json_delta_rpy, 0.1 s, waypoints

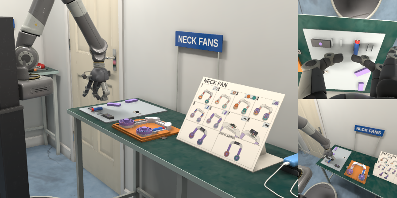R 384 -170 880, 0 -1 -100, 24 97 -1, 21, tips 0 -23 158, 30 122 159, 0 21 160, -30 123 159. Camera -985 -1645 1378, 75 62 -24, 64 -77 1

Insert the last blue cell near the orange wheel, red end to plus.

{"arm": {"position": {"x": 4.4, "y": 34.1, "z": -18.6}, "rotation": {"roll": 0.5, "pitch": -0.2, "yaw": -0.9}, "grip": 0.13, "thumb": {"thumb_x": 0.0, "thumb_y": 0.8, "thumb_z": 0.7}, "index": {"index_x": 0.0, "index_y": 3.3, "index_z": -3.2}, "middle": {"middle_x": 0.0, "middle_y": -0.9, "middle_z": 0.4}, "ring": {"ring_x": 0.0, "ring_y": 2.1, "ring_z": -2.5}}}
